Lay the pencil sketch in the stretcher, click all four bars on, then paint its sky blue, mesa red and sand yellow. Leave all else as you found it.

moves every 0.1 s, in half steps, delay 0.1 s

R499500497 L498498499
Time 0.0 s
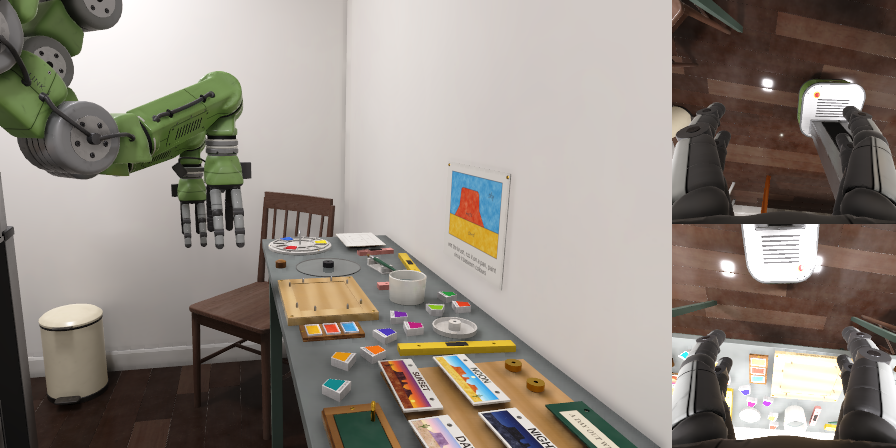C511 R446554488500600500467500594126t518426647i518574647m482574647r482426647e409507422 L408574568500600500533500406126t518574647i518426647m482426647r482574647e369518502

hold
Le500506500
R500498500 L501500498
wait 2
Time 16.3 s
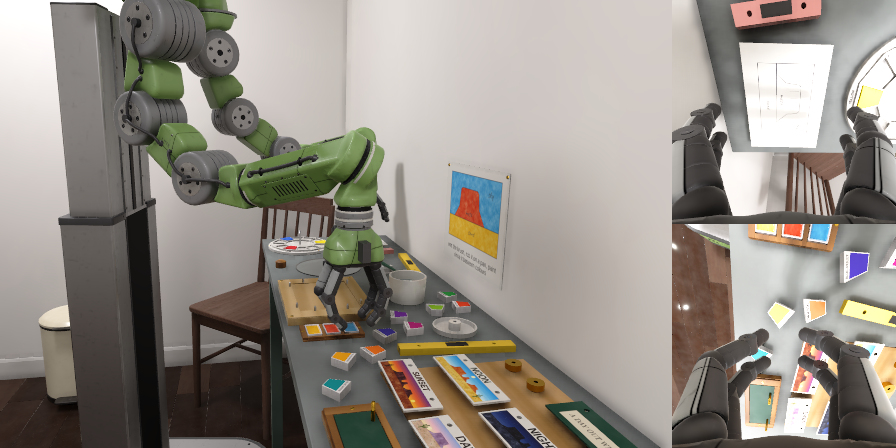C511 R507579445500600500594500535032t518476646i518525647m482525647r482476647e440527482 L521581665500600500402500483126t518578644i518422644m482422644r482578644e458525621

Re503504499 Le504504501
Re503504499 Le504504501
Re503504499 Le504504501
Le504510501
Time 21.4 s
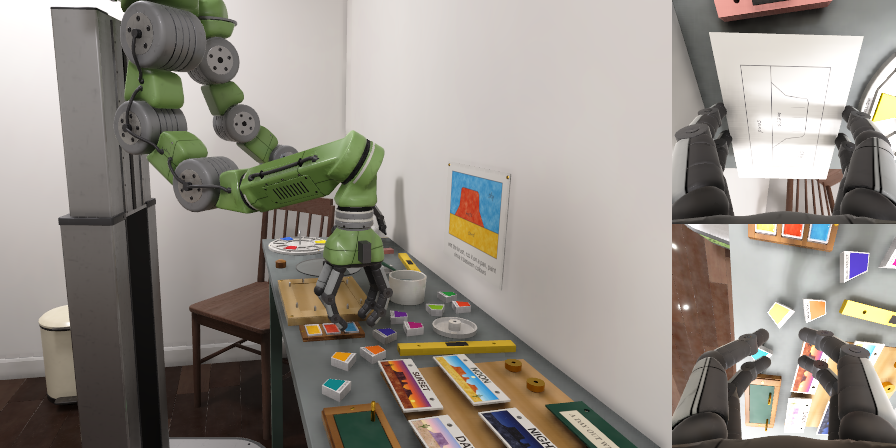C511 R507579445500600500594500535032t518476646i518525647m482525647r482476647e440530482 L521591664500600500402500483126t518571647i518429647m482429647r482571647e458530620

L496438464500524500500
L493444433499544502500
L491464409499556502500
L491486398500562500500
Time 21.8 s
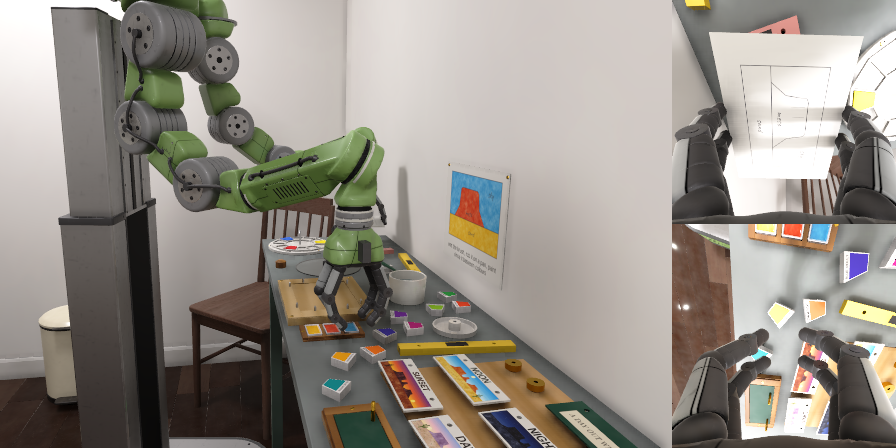C511 R507579445500600500594500535032t518476646i518525647m482525647r482476647e440530482 L521579656500600500400500504126t518571647i518429647m482429647r482571647e456531617

L490498394500564500500
L491500392499562502500
L489502393497562501500
L489502393497562501500e475518459
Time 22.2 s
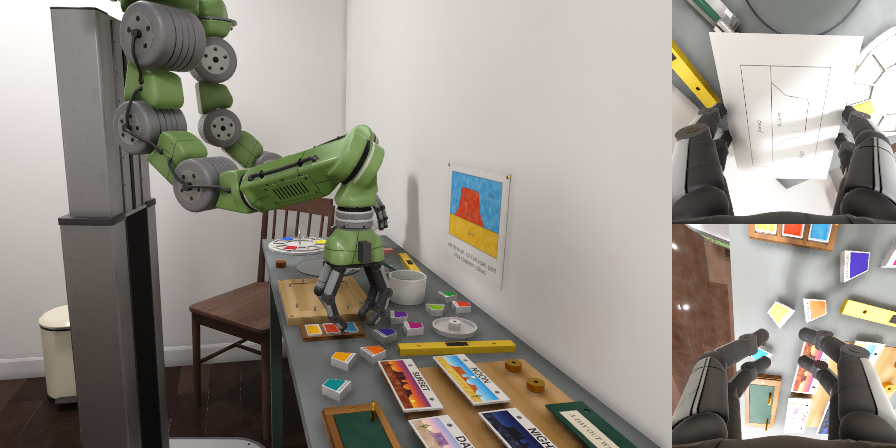C511 R507579445500600500594500535032t518476646i518525647m482525647r482476647e440530482 L519579634500600501411500547126t518571647i518429647m482429647r482571647e450535606

L489502393497564501500e478518462
L491500392499564502500e481514465
Re503498499 L489500393499562502500e482512468
L484500394497562501500
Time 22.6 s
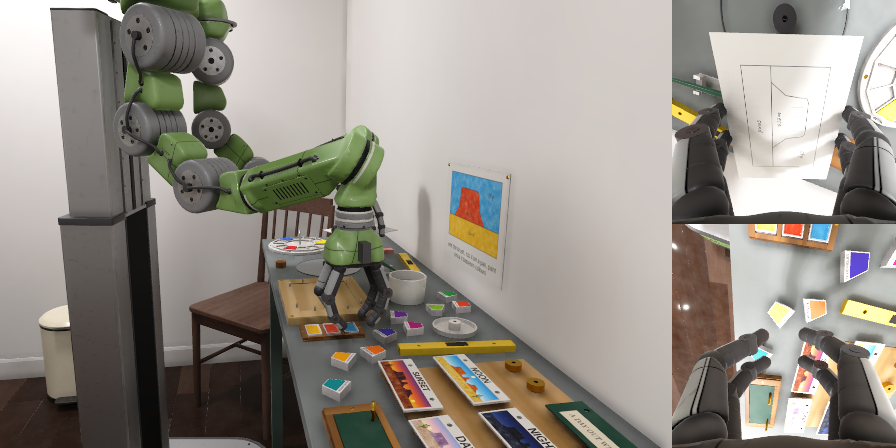C511 R507579445500600500594500535032t518476646i518525647m482525647r482476647e440530482 L517579612500600501441499581126t518571647i518429647m482429647r482571647e445538598

L479500396497562501500
L474500398497562501500
L471500400498562499500
L469500401498562499500e475496480
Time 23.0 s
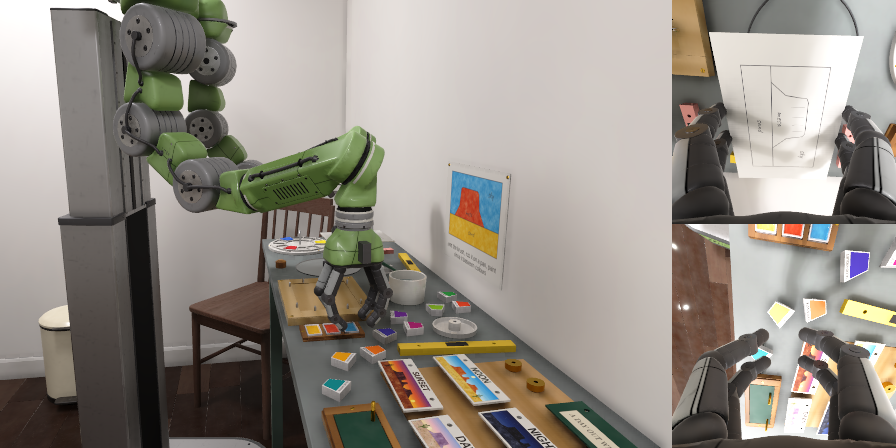C511 R507579445500600500594500535032t518476646i518525647m482525647r482476647e440530482 L513579590500600501482499598126t518571647i518429647m482429647r482571647e440540592

L465500399497562501500e479494482
L464500401497560501500m500510502e483496483
Re500502500 L466502402497560501500e485496482
L466500402498562499500
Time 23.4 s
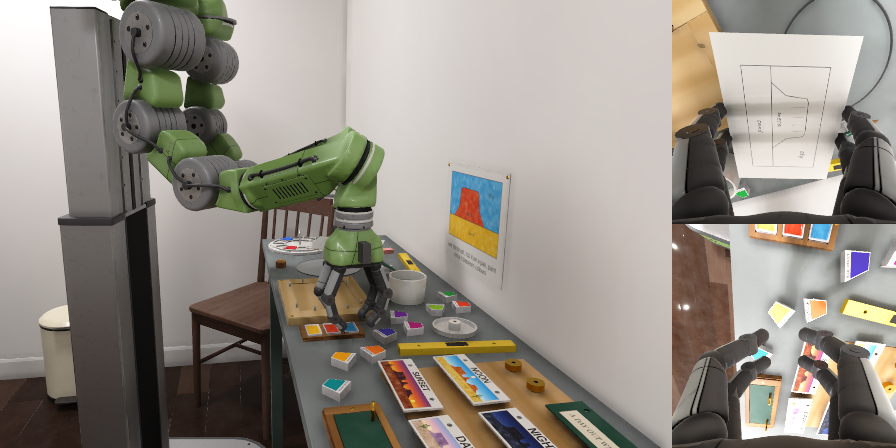C511 R507579445500600500594500535032t518476646i518525647m482525647r482476647e440529482 L506579569500600500526500597126t518571647i518429647m482429647r482571647e435540588

L464500401500562500500
L466498402498560499500
L467502405497560501500
L468506409497560501500
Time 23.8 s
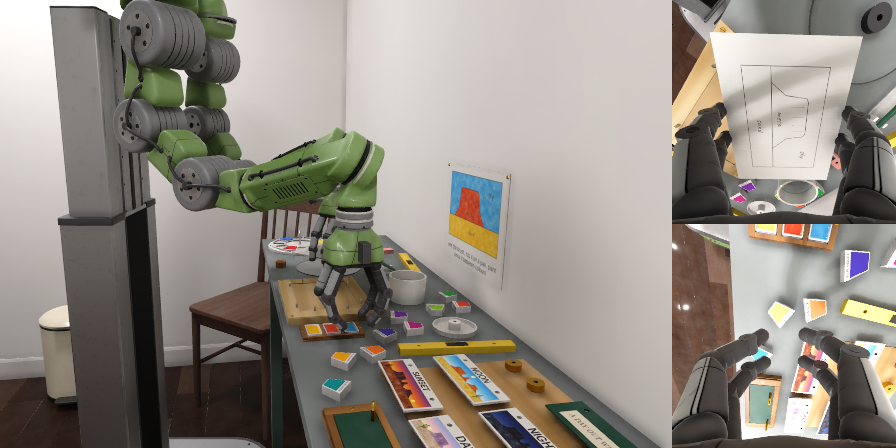C511 R507579445500600500594500535032t518476646i518525647m482525647r482476647e440529482 L500579548500600501565499576126t518571647i518429647m482429647r482571647e434539583

L472514419497556501500
L474526433499552502500
L478538445498550499500
L483544455498546499500
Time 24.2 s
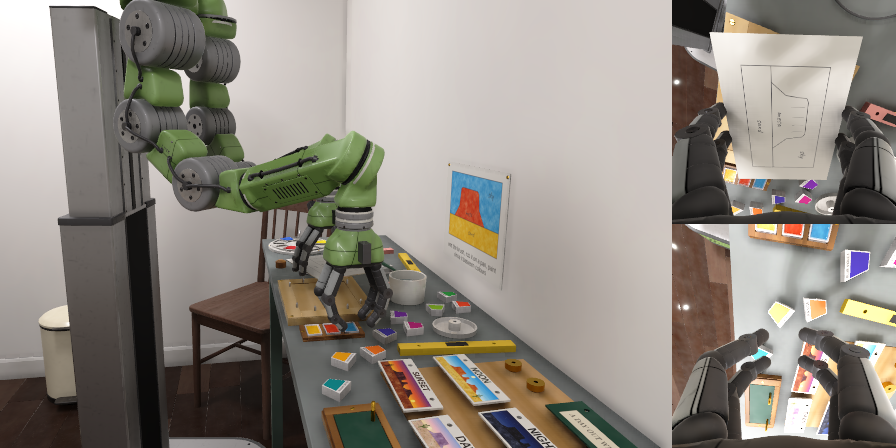C511 R507579445500600500594500535032t518476646i518525647m482525647r482476647e440529482 L494583532499600501590500544126t518571647i518429647m482429647r482571647e435540578

L488544468498538499500
L491538479498528499500
L495522492498516499500
hold
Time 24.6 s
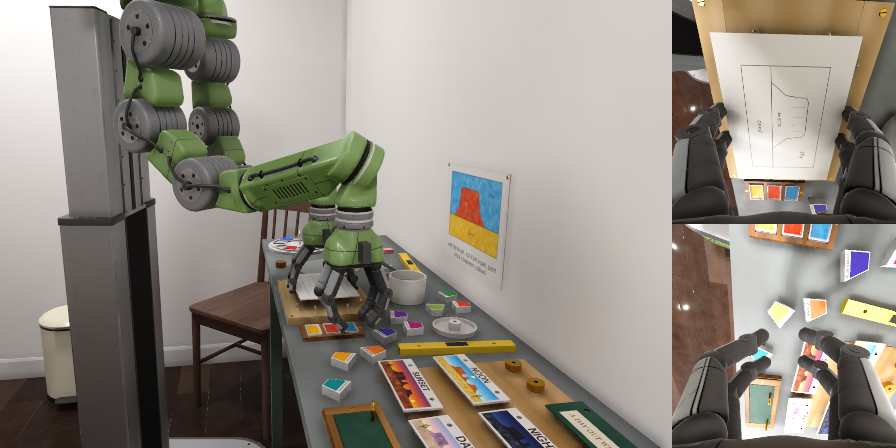C511 R507579445500600500594500535032t518476646i518525647m482525647r482476647e440529482 L492592526500600501598500520126t518571647i518429647m482429647r482571647e435542576

hold
L497498501
hold
hold
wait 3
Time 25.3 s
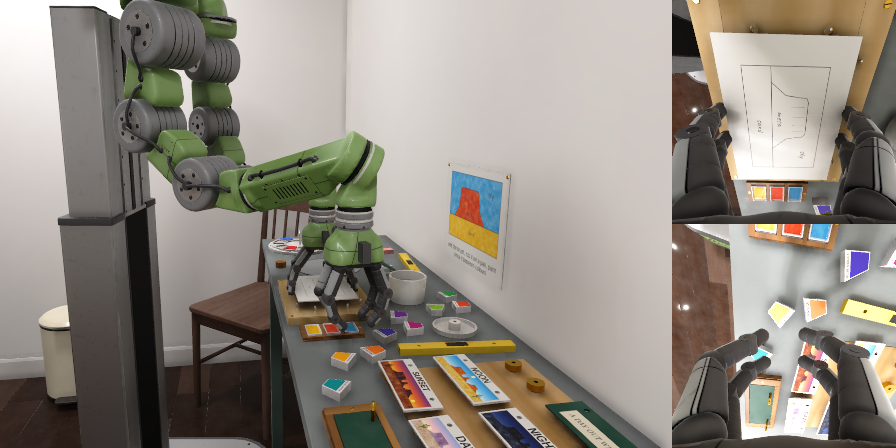C511 R507579445500600500594500535032t518476646i518525647m482525647r482476647e440529482 L492593525500600500598500519126t518571647i518429647m482429647r482571647e435542576

L499498504
L498498506
hold
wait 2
L501504503
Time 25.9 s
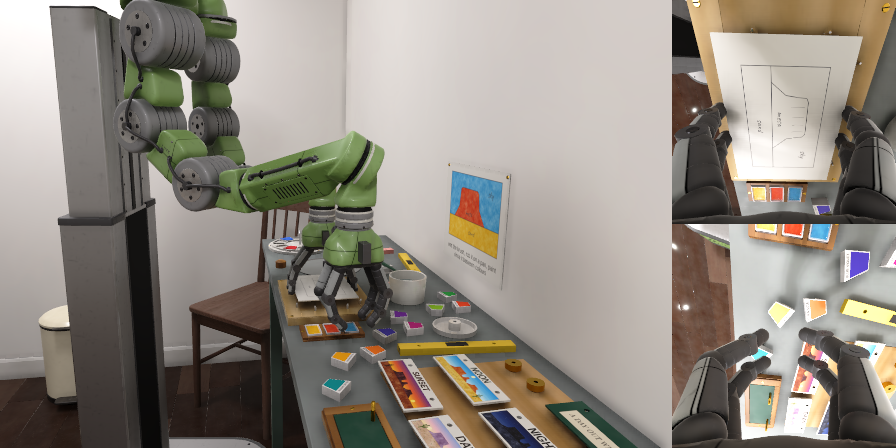C511 R507579445500600500594500535032t518476646i518525647m482525647r482476647e440529482 L492592526500600500598500519126t518571647i518429647m482429647r482571647e435542576

L503508503
L503510503
L503510503
L501506503
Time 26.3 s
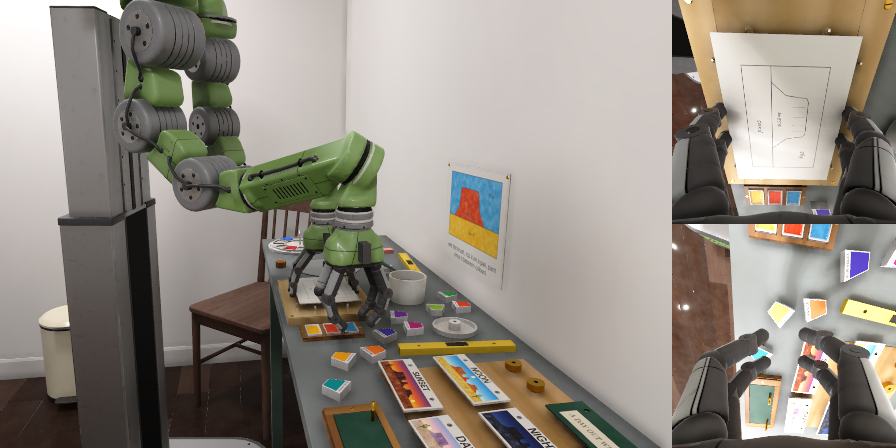C511 R507579445500600500594500535032t518476646i518525647m482525647r482476647e440529482 L493594526500600500598500519126t518571647i518429647m482429647r482571647e435542576

hold
Li500511503m500511503
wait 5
L498500499500498500500
hold
hold
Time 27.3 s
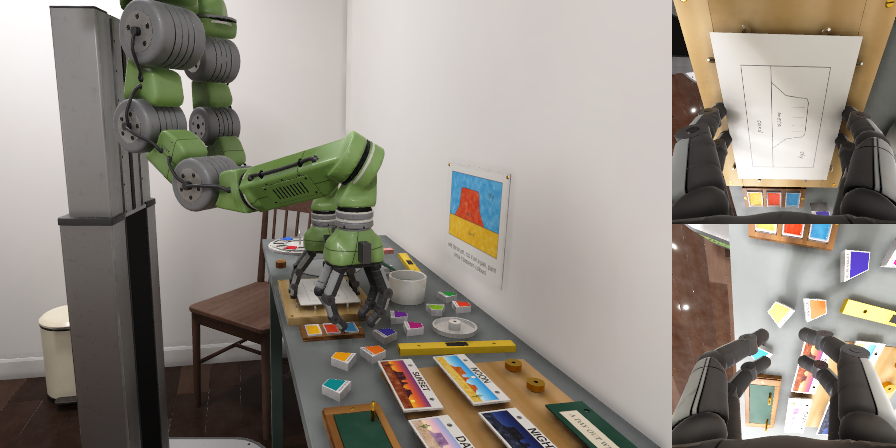C511 R507579445500600500594500535032t518476646i518525647m482525647r482476647e440529482 L493595526500600500598500520126t518571647i518429647m482429647r482571647e435542576

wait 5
Lt500496501i500505502m500506502r500494502
Lt500499500i500500501m500500501r500500501
Lt500501500i500499500m500499500r500501500
Lt500502500i500499500m500499500r500502500
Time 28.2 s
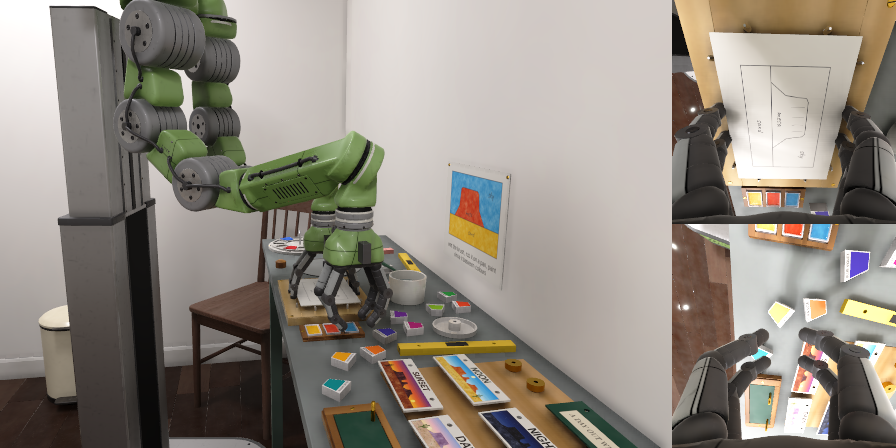C511 R507579445500600500594500535032t518476646i518525647m482525647r482476647e440529482 L493595526500600500598500520126t518571647i518428647m482428647r482572647e435542576

Lt500503500i500499500m500498500r500502499
Lt500503499i500497499m500497499r500503498
Lt500504498i500495498m500495498r500505497
Lr500505497
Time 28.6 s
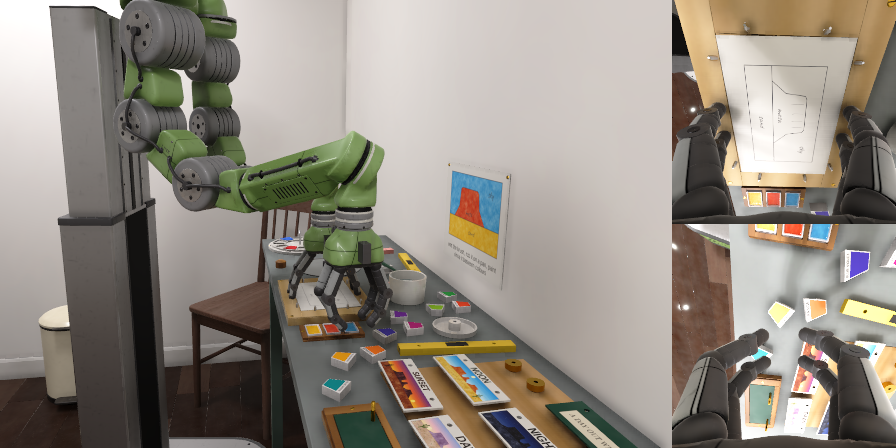C511 R507579445500600500594500535032t518476646i518525647m482525647r482476647e440529482 L493595526500600500598500520126t518575646i518426647m482426646r482574646e435542576

Lr500503499
Li500499499
hold
hold
Lr500499500
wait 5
L497492501
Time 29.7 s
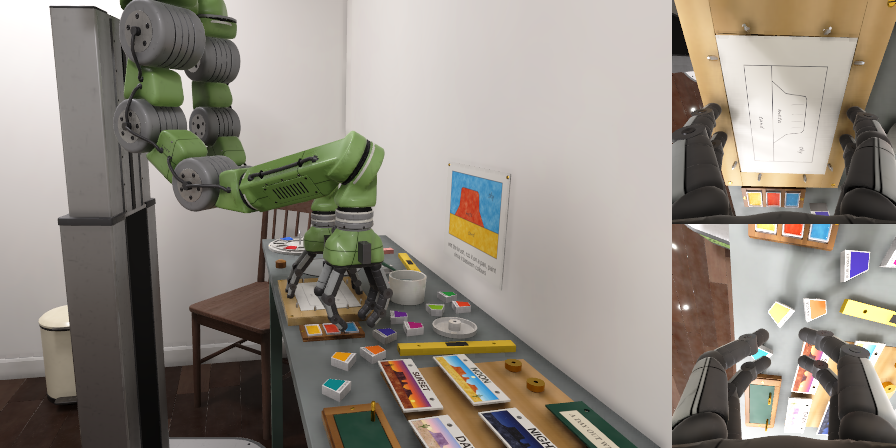C511 R507579445500600500594500535032t518476646i518525647m482525647r482476647e440529482 L493595526500600500598500520126t518578645i518422645m482422645r482578644e435542576

L497482501
L497476501
L499476502
L499482502
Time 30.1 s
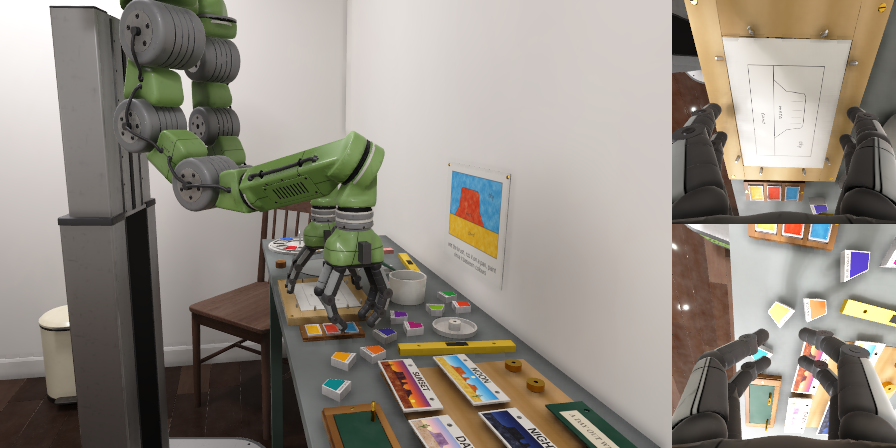C511 R507579445500600500594500535032t518476646i518525647m482525647r482476647e440529482 L493592526500600500598500520126t518578645i518422645m482422645r482578644e435542576

hold
L497496501
hold
hold
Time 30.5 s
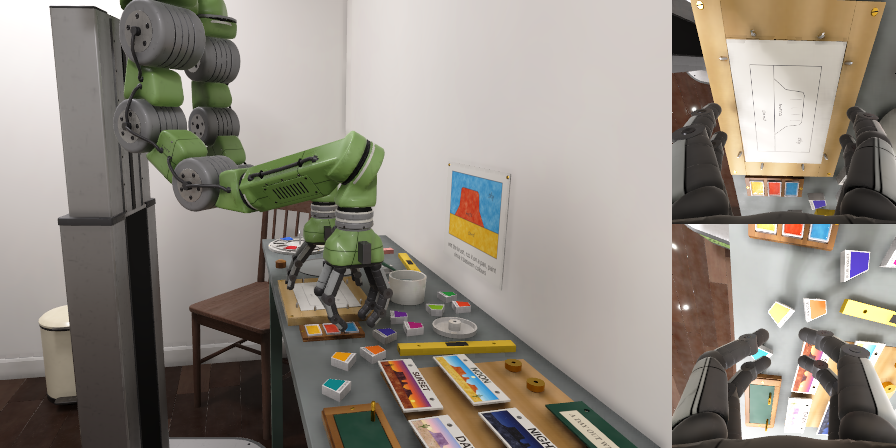C511 R507579445500600500594500535032t518476646i518525647m482525647r482476647e440529482 L493590526500600500598500520126t518578645i518422645m482422645r482578644e436541576

hold
L503510486
L506520472
L505524474
L500522487
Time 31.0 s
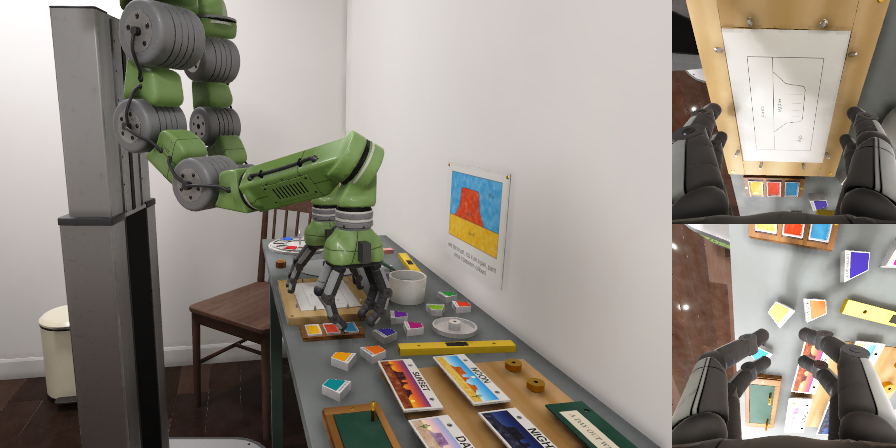C511 R507579445500600500594500535032t518476646i518525647m482525647r482476647e440529482 L494592523500600500598500520126t518578645i518422645m482422645r482578644e437541574

L499514497
hold
hold
hold
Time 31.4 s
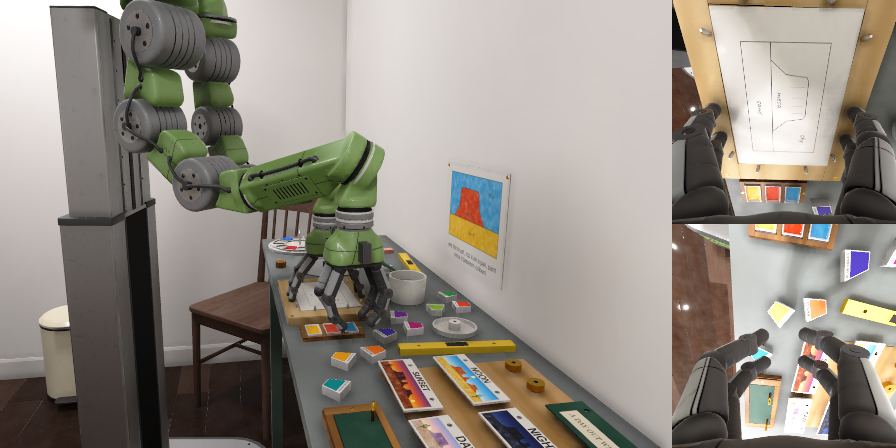C511 R507579445500600500594500535032t518476646i518525647m482525647r482476647e440529482 L494595521500600500598500520126t518578645i518422645m482422645r482578644e438541573

Lt500496502i500503502m500503502r500498501
L498498499t500494502i500505502m500506502r500496502
hold
Li500505501m500506501r500497502
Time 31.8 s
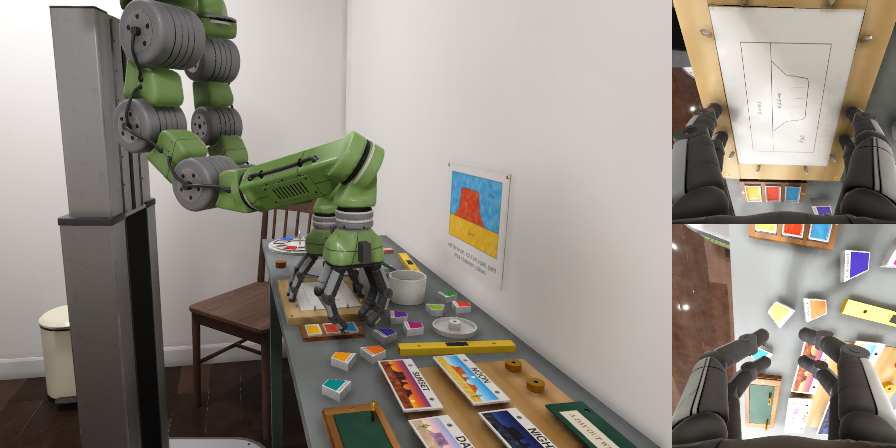C511 R507579445500600500594500535032t518476646i518525647m482525647r482476647e440529482 L494595521500600500598500520126t518575646i518424646m482424646r482576645e438541573

Li500504500r500495501
L497500503t500499500
Lt500499501i500502501r500498501
Lt500478505i500532505m500532505r500469506
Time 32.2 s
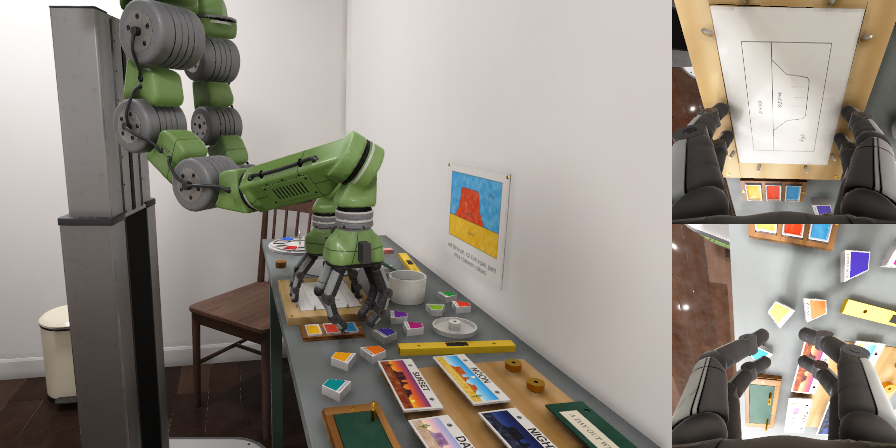C511 R507579445500600500594500535032t518476646i518525647m482525647r482476647e440529482 L494595521500600500598500520126t518572646i518430646m482430647r482571647e438541573

Lt500458503i500560499m500560498r500440500
Lt500455501i500566494m500566494r500433496
L496510505t500475498i500541495m500539495r500456494
L492510504t500535496i500453497m500453498r500544494
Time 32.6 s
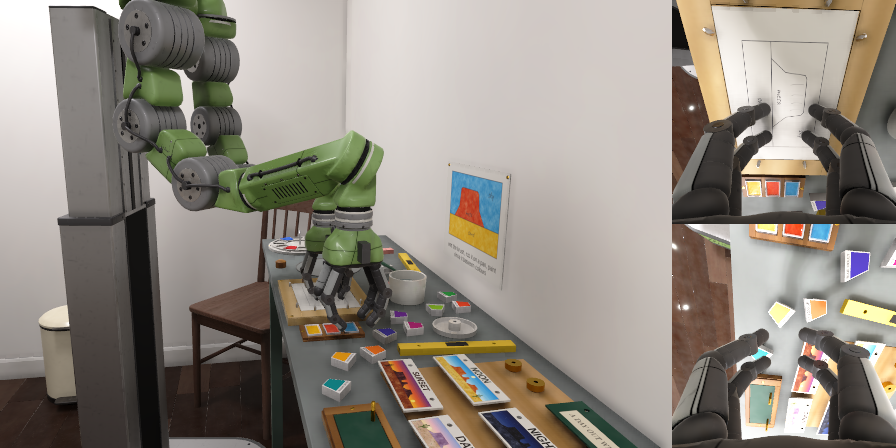C511 R507579445500600500594500535032t518476646i518525647m482525647r482476647e440529482 L494594521501600500598499520031t518532650i518486647m482486646r482519649e438541573

Lt500547494i500440501r500559498
L495506502t500553491r500552497
Lt500515495i500468493m500468493r500522494
Lt500497501i500484495m500482494r500506498
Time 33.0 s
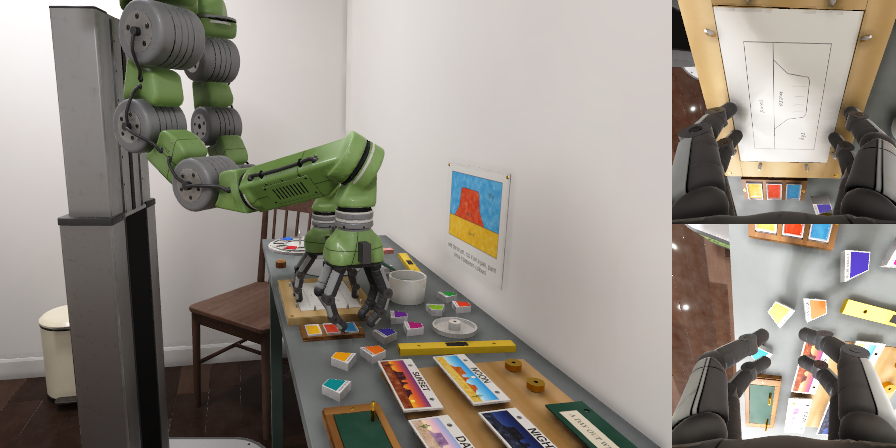C511 R507579445500600500594500535032t518476646i518525647m482525647r482476647e440529482 L494595521500600500598500520126t518579643i518435648m482439649r482567647e438541573

Lt500490504i500497499m500481494r500501500
Li500503502m500481494r500499501
Lt500497501i500505502m500480493
L497498501m500479492
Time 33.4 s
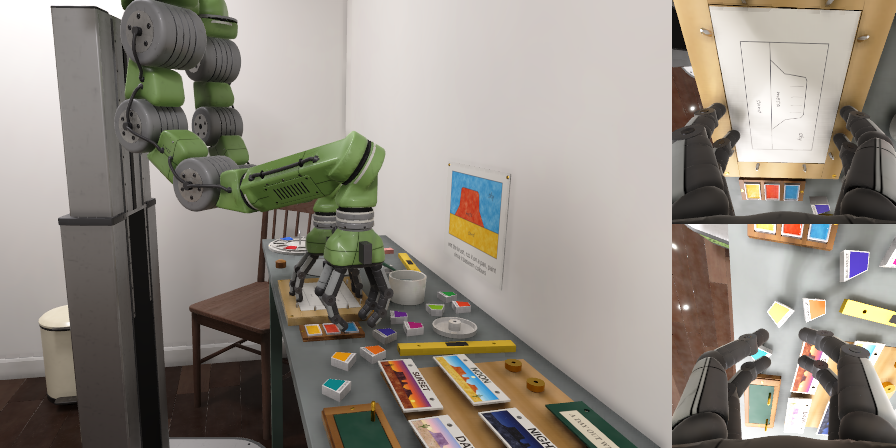C511 R507579445500600500594500535032t518476646i518525647m482525647r482476647e440529482 L495595521500600500598500520126t518570647i518428646m482437648r482570646e438541573

Li500502500m500478492
Lm500488496
L497498501m500507503
Lm500512505
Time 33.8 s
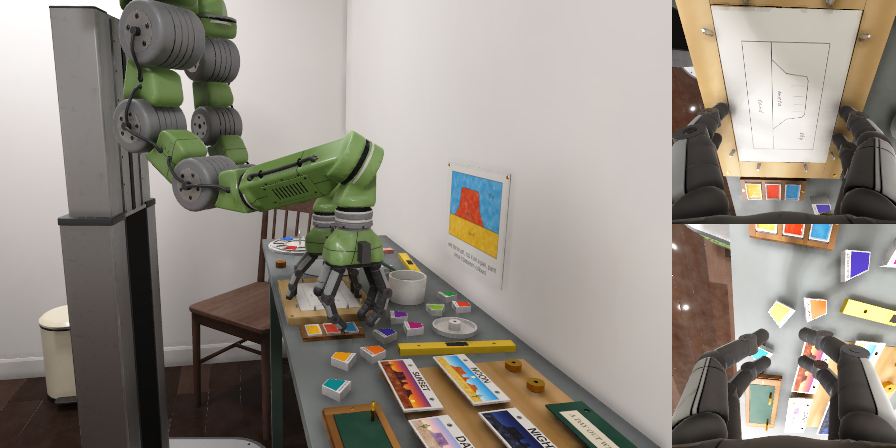C511 R507579444500600500594500535032t518476646i518525647m482525647r482476647e440529482 L494595521500600500598500520123t518570647i518431647m482418642r482570647e438541573

R503498510500498500500 L499492504t500496500i500504500m500501501r500496500
R508498531500490500500 L500468506500498500500t500490500i500510500m500502502r500491500
R515498557500480500500 L503444516500492500500t500490500i500512500m500506501r500489500
R522500585500470500500 L512432543500478500500t500492500i500512500m500509502r500489500
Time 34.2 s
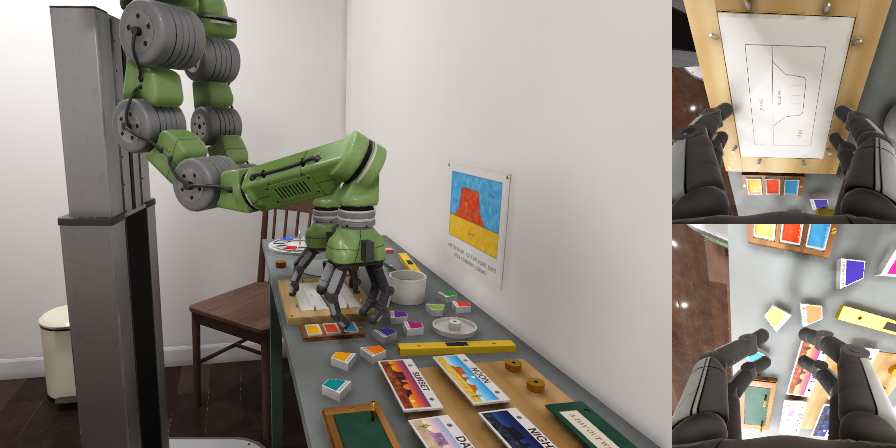C511 R508579448500600500592500539032t518476646i518525647m482525647r482476647e440529482 L494590521500600500598500521110t518563647i518437647m482424645r482563647e438541573

R527500600500464500500 L521440574500464500500t500495500i500512500m500510501r500489500
R530500607500462500500 L529462594500458500500t500496500i500512500m500511500r500489500
R530500607500462500500 L531486606500456500500t500496500i500512500m500512500r500489500
R530500607501462498500 L534498609502456501500t500495500i500512500m500512500r500489500
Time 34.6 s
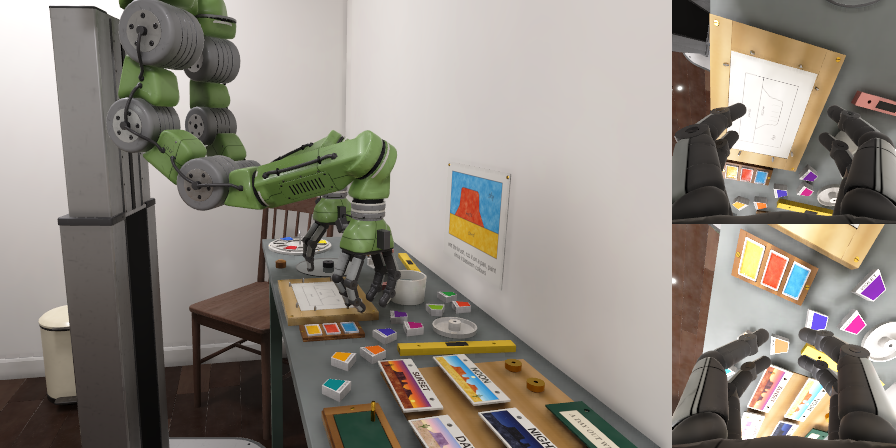C511 R514579469500600499579501561032t518476646i518525647m482525647r482476647e440530487 L499580537500600499589500545088t518556647i518451647m482438647r482550647e438539577

R531500606501462498500 L534500609502456501500t500494500i500512500m500512500r500489500
R531500606503460499500 L532500608502456501500t500493500i500510500m500512500r500488500
R531500606502460501500 L532500610500456500500t500492500i500505500m500512500r500495500
R530500607502462501500 L532500610501456498500t500491500i500504500m500512500r500495500
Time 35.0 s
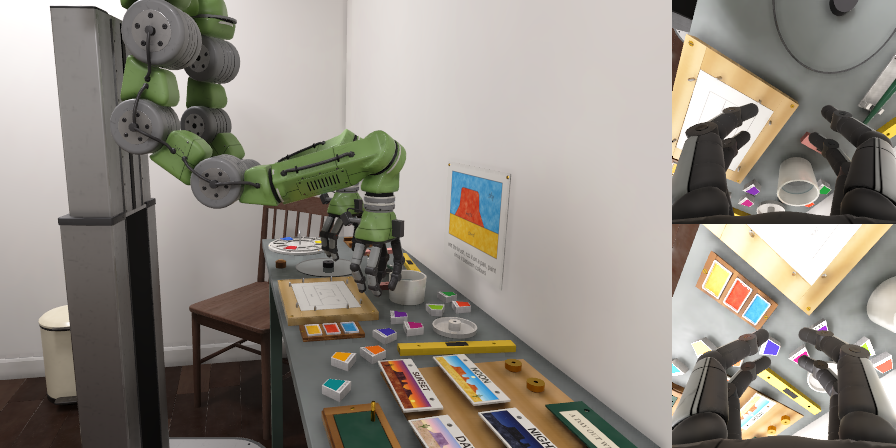C511 R521580491500600499559500581032t518476646i518525647m482525647r482476647e444529492 L507580559499600499571501571068t518548647i518464647m482452647r482538647e437539584

R530498607503462499500 L532500608503456499500t500491500m500512500r500496500
R531500606503462499500 L532500608502456501500t500491500m500505500
R531500606501462498500e525492520 L534498609502456501500t500495500m500505500e528502523
R531500606501462498500e543476539 L535498607503456499500t500495500m500504500
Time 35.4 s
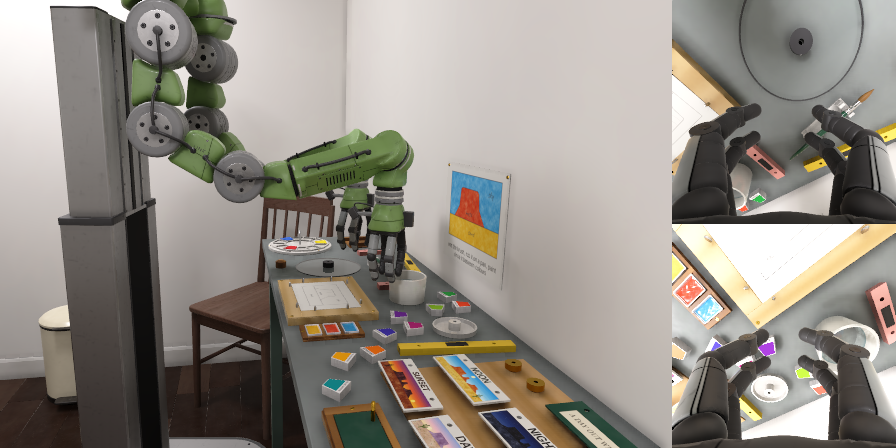C511 R528580513500600500535500594032t518476646i518525647m482525647r482476647e452528498 L514580582499600499545501589055t518537647i518467647m482463647r482534647e439538589

R529500605500462500500e548474543 L533498606503456499500t500494499i500509498m500509499r500491498e519498513
R532496604502462501500 L533496606503456499500t500499500i500501500m500501500r500500499
R530502603503462499500 L532500608500456500500t500499500i500499500m500500501r500501500
R531506601503462499500 L533498606500456500500m500498500
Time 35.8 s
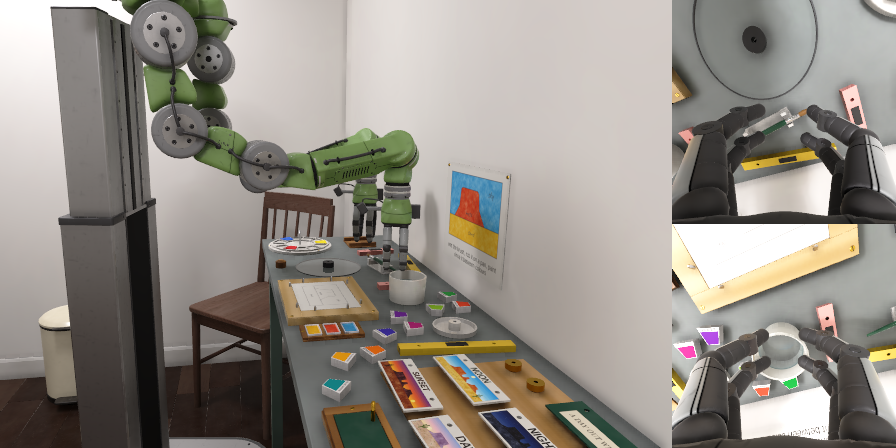C511 R534580535499600499508501600032t518476646i518525647m482525647r482476647e461523508 L521580605500600499514501599047t518533647i518471646m482469646r482530646e446537595

R527516589501464498500 L531500606503456499500m500499500
R519526563501470498500 L532504604503458499500r500501500
R508530535503478499500 L528512591503460499500
R502520511 L519524565503466499500
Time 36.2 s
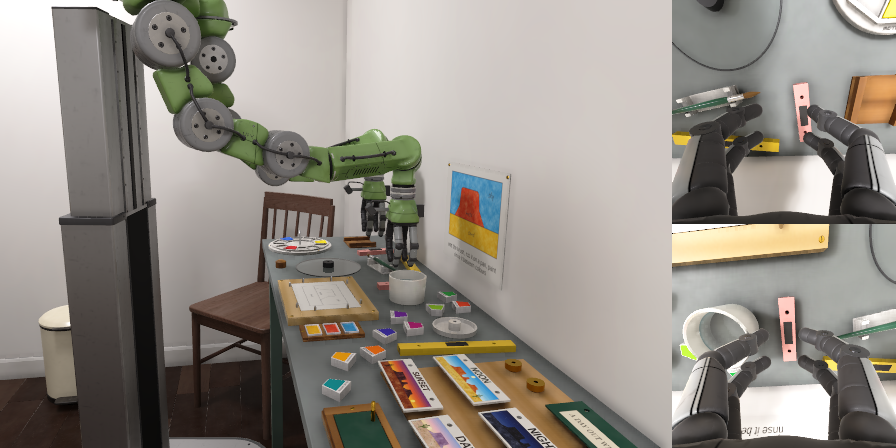C511 R540584552500600499484501599032t518476646i518525647m482525647r482476647e470518518 L528582627499600499483501599050t518533647i518468646m482467647r482533647e454533603

L510530536503476499500
R498498495 L504518512503488499500
hold
L497498497501500498500
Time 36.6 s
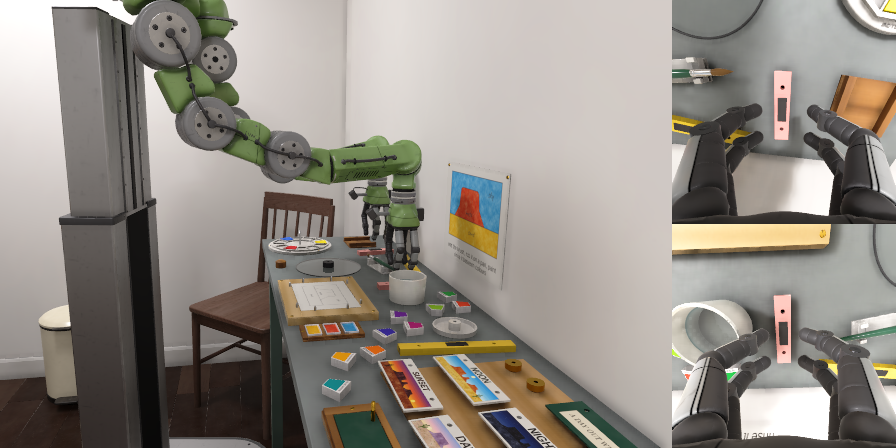C511 R540586553500600500481500598032t518476646i518525647m482525647r482476647e470518518 L530586635499600500469500595050t518533647i518468646m482467647r482533646e458532607

hold
hold
hold
hold
L500498496
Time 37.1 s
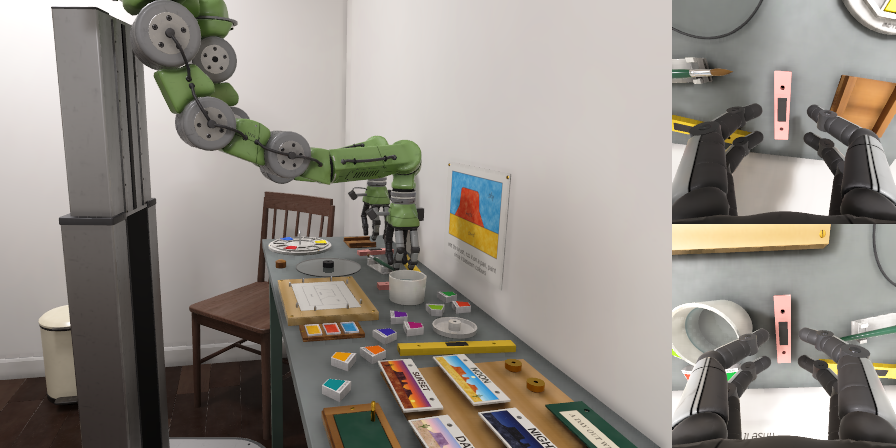C511 R540586553500600500481500598032t518476646i518525647m482525647r482476647e470518518 L530586635500600500469500595050t518533647i518468646m482467647r482533646e458532607

L498498493
L498498493
hold
hold
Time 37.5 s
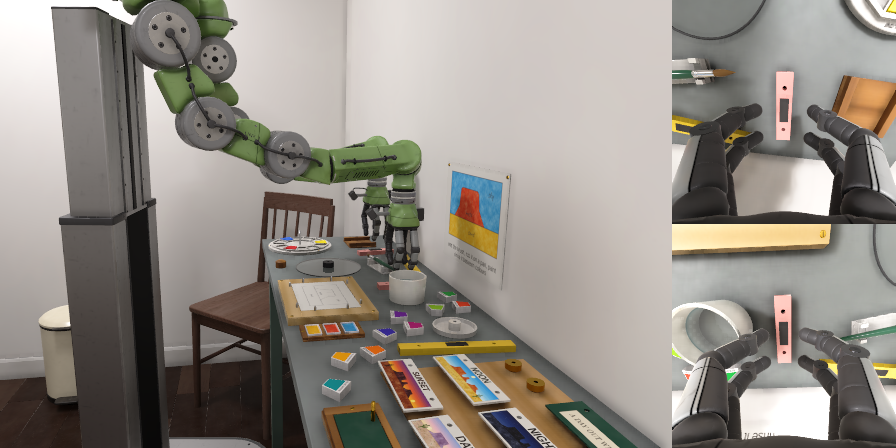C511 R540586553500600500481500598032t518476646i518525647m482525647r482476647e470518518 L530586634500600500469500595050t518533647i518468646m482467647r482533646e458532607

hold
R497512507504500501500t500504500i500495500m500495500r500505500
R496526516508500501500
R496534518510500502500t500504500i500495500m500495500r500505500
R495534513508500501500t500504499i500493498m500493498r500507498
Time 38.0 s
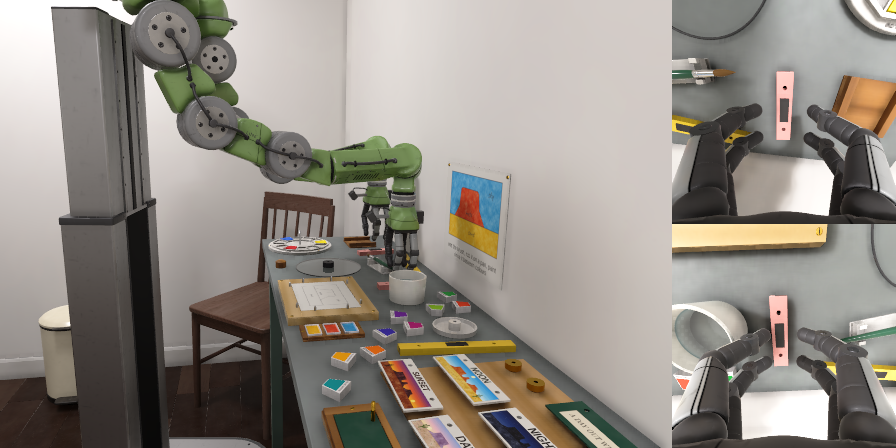C511 R540589555499600503481497598026t518479646i518522647m482522647r482478647e471519519 L530586634500600500469500595050t518533647i518468646m482467647r482533646e458532607

R495528507506500500500t500518493i500473488m500473488r500527488
R497520501t500503499i500494498m500494498r500506498
R496510499t500514494i500480491m500480491r500520491
Rt500491504i500514506m500512505r500488505
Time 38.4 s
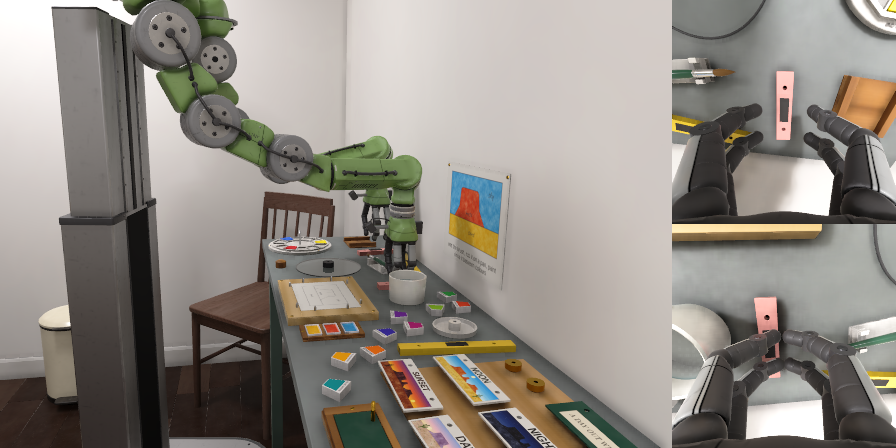C511 R539595557499600507481493598000t518491643i518505641m482506642r482494642e472520519 L530586634500600500469500595050t518533647i518468646m482467647r482533646e458532607

hold
R499498497
hold
R502502505
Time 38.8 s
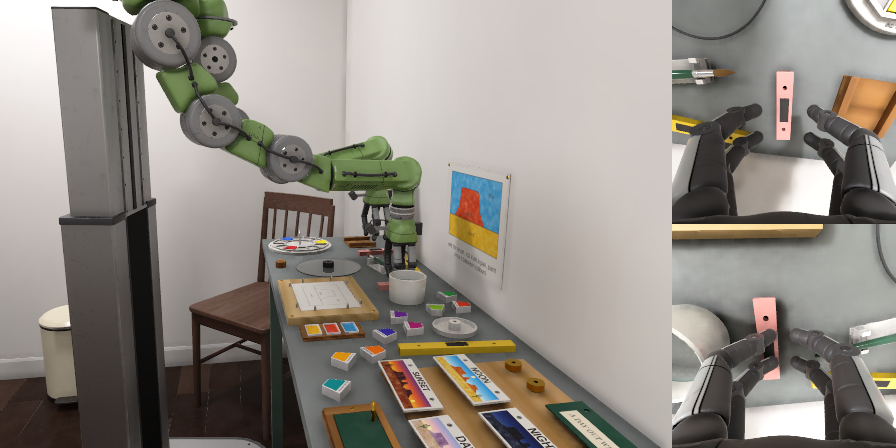C511 R539595557499600507481493598016t518484646i518516646m482516646r482484646e471520519 L530586634500600500469500595050t518533647i518468646m482467647r482533646e458532607

R505504515t500498501
R506504519t500498501
R506504517r500499501
R508502518
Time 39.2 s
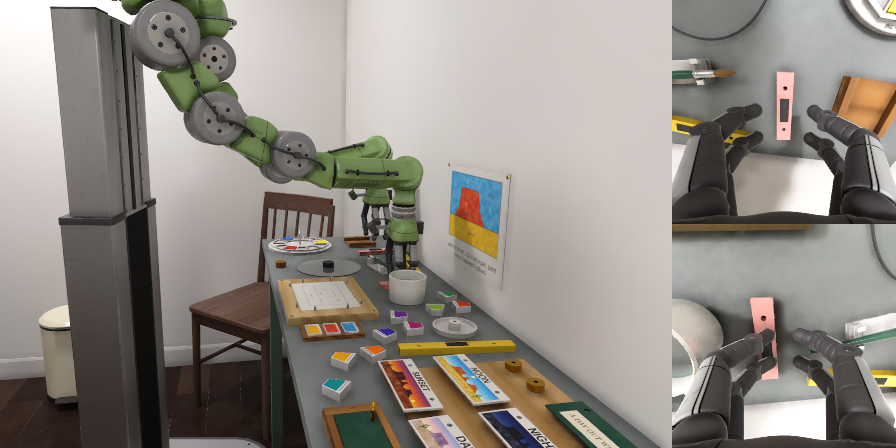C511 R541595560499600507481493598020t519482646i518518647m482518646r482482646e474518521 L530586634500600500469500595050t518533647i518468646m482467647r482533646e458532607

R506502517
R502502511
hold
hold
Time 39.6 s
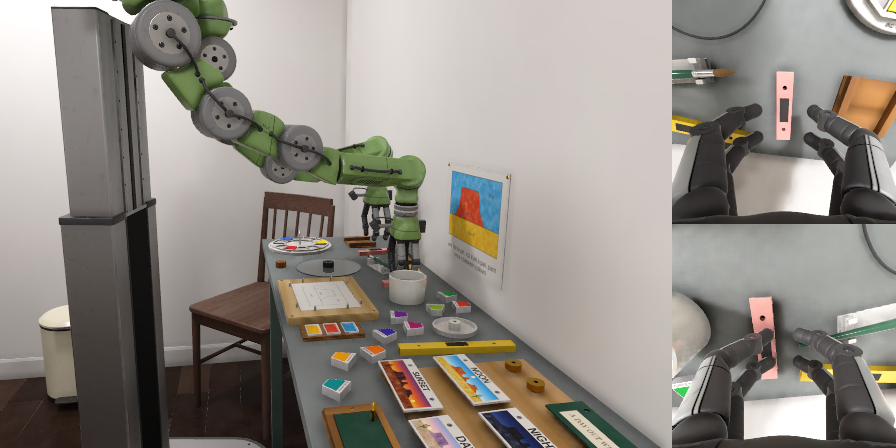C511 R542595563499600506481493598021t519481647i518518647m482518646r482482647e476515523 L530586634500600500469500595050t518533647i518468646m482467647r482533646e458532607

hold
R498486493498500499500t500493500i500506500m500506500r500493500
R496476488t500491500r500492500
R499478478494498498500t500494500m500506500
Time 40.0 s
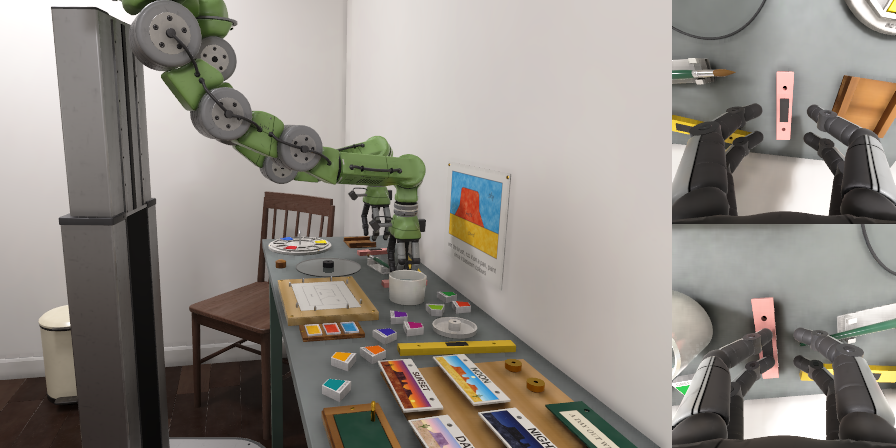C511 R542594563499600506481494598026t519478647i518521647m482520646r482479647e476515523 L530587634500600500469500595050t518533647i518468646m482467647r482533646e458532607

R497492469490498498500t500499500m500503500r500498500
R498496476 L497496497
R498498489496500499500
Rt500501500
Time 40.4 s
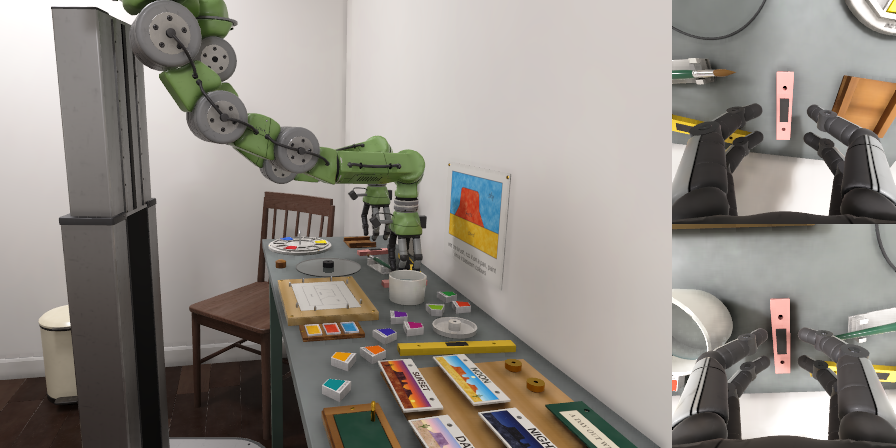C511 R543592558500600501480499598033t519475647i518524647m482524647r482475647e475516522 L530586634500600500469500595050t518533647i518468646m482467647r482533646e458532607

hold
hold
R501510496
R505524491499498502500
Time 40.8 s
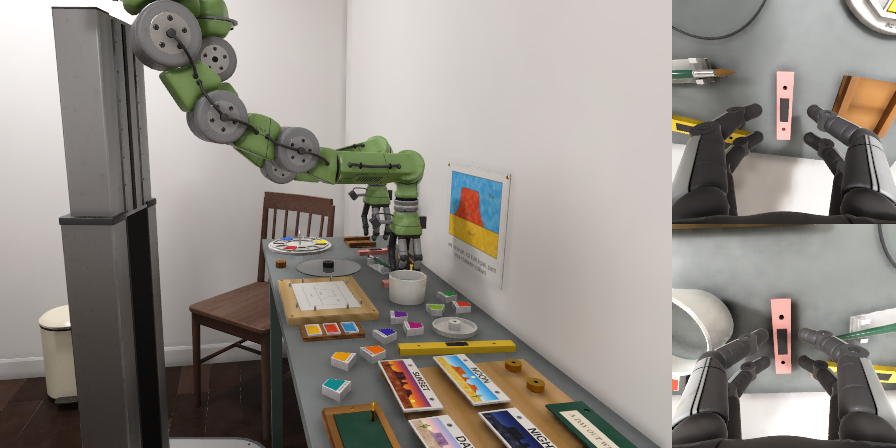C511 R543592558500600500480500598032t519476647i518524647m482524647r482475647e475516522 L530586634500600500469500595050t518533647i518468646m482467647r482533646e458532607

R503530493
R500528496500500500500
R497518497
hold
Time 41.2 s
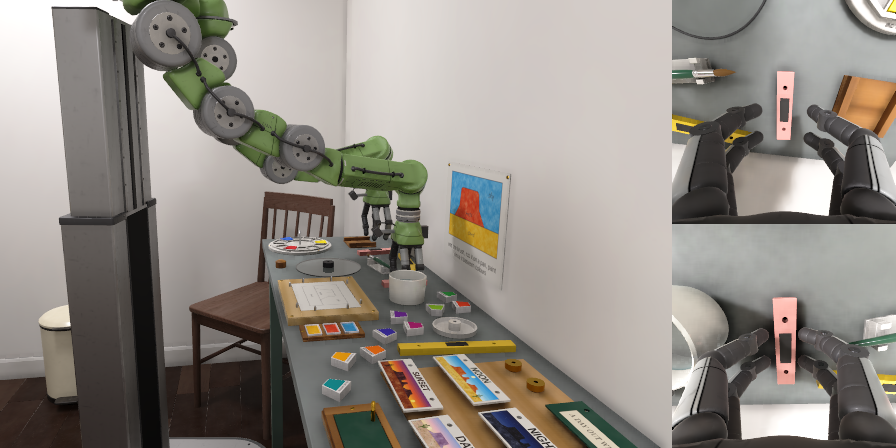C511 R543599557499600500480500598032t519476647i518524647m482524647r482475647e477515523 L530586634500600500469500595050t518533647i518468646m482467647r482533646e458532607

hold
hold
hold
hold
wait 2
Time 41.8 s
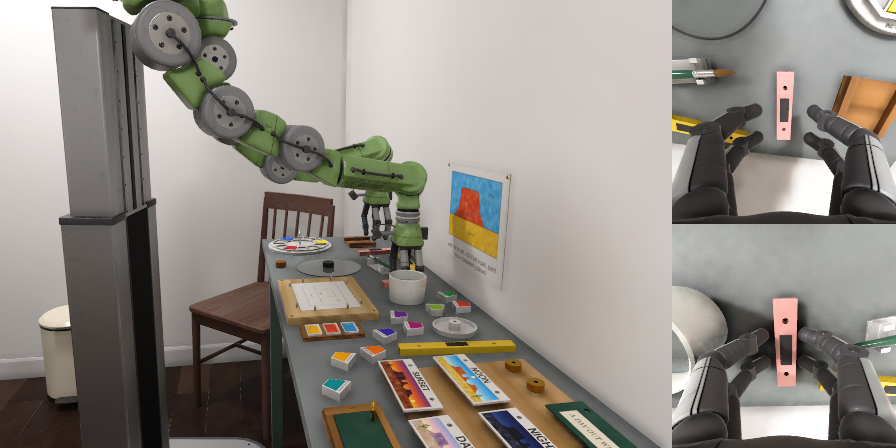C511 R544599557500600500480500598032t519476647i518524647m482524647r482475647e477515523 L530586634500600500469500595050t518533647i518468646m482467647r482533646e458532607

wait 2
Rt500505500i500495500m500495500r500506500
hold
Rt500505500i500495500r500506500
Rt500505500i500495500m500495500r500506500
Rt500505500i500495500m500495500r500506500
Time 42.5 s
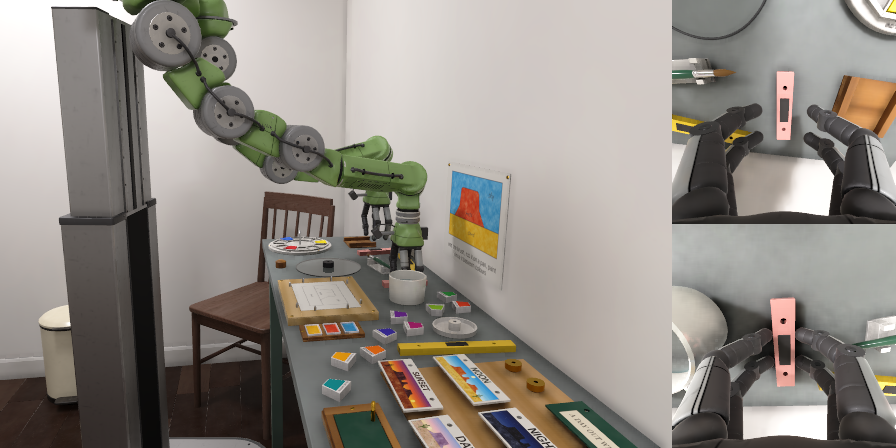C511 R543599557500600500480500598023t519480647i518520647m482520647r482480647e477515523 L530586634500600500469500595050t518533647i518468646m482467647r482533646e458532607

Rt500501500i500499500m500499500r500502500
Rt500519492i500473487m500473488r500527487
R497498497t500535478i500451465m500452466r500548465
Rt500545465i500443445m500443446r500557445
